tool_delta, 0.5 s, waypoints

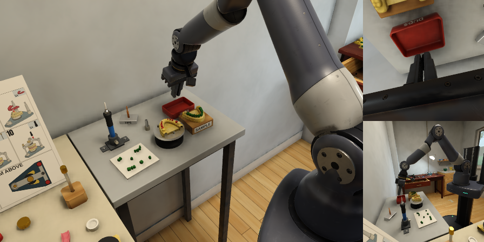R -44 527 856, -20 94 26, -80 0 -59, 6. Base. Camera 599, -3 60 80, 100 5 0

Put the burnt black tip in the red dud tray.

R501496507501498500494 B500500500
